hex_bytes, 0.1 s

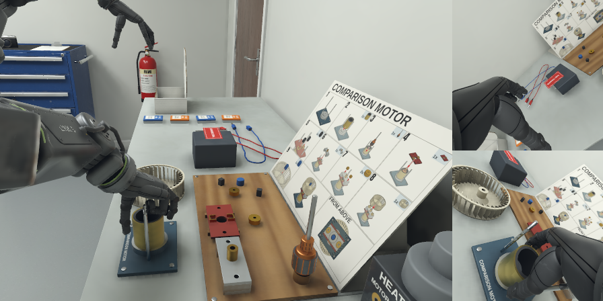R -129 352 481, 0 100 0, 77 0 64, 69, tips 13 -2 104, 21 79 106, 5 80 105, -9 34 50, -18 34 45. L -262 97 952, 0 100 0, -99 0 -16, 81, tips 13 10 103, 18 -89 104, 3 -90 105, -11 -90 102, -24 -88 86. Base. Camera 1266, 1 40 92, 100 -4 0

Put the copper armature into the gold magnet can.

7FD8007D88008008002468008008008008008008017F3801801806811800800800800800800800800800000800800800800800800800800800800800800800800800800800800
